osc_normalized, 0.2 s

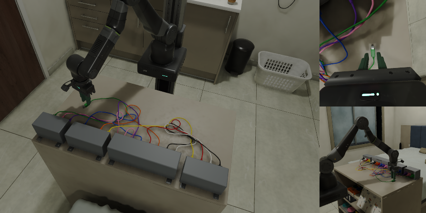R 565 -247 888, 1 0 -100, -29 -96 0, 24. Base. Camera 1232 287 1739, -66 -15 -74, -30 95 7

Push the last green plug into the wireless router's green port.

[0.007, -0.002, -0.067, 0.004, 0.020, 0.000, 0.57, 0.000, 0.000, 0.000]
